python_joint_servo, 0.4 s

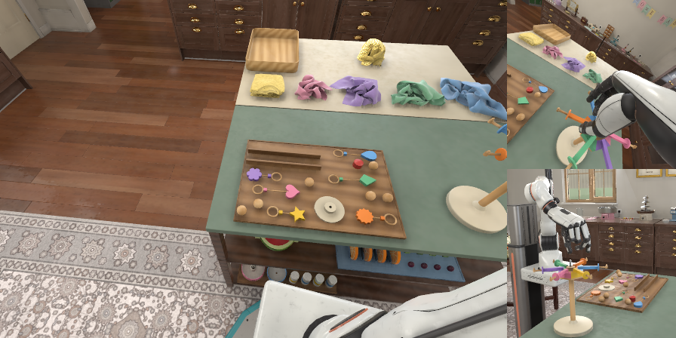R joints 50 19 77 18 82 -91, 570 -366 1114, 8 12 -99, 99 14 9, 42, tips 20 28 180, 32 109 182, 8 73 162, -14 57 93, -31 56 84. Torso joints 449. Base. Camera 14 173 1514, 60 15 -79, 25 -97 0
arm.servo_j([0.879, 0.339, 1.344, 0.319, 1.428, -1.582])
arm.gripper.move(0.042)
arm.move_thumb(0.020, 0.028, 0.180)
arm.move_index(0.032, 0.109, 0.182)
arm.move_middle(0.008, 0.073, 0.162)
arm.move_ring(-0.014, 0.057, 0.093)
arm.move_little(-0.031, 0.056, 0.084)
torso.move(0.449)
base.move(0.000, 0.000, 0.000)

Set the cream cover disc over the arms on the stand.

arm.gripper.move(0.098)
arm.move_thumb(0.021, -0.015, 0.175)
arm.move_index(0.022, 0.149, 0.177)
arm.move_middle(0.009, 0.060, 0.109)
arm.move_ring(-0.014, 0.057, 0.092)
arm.move_little(-0.030, 0.056, 0.084)
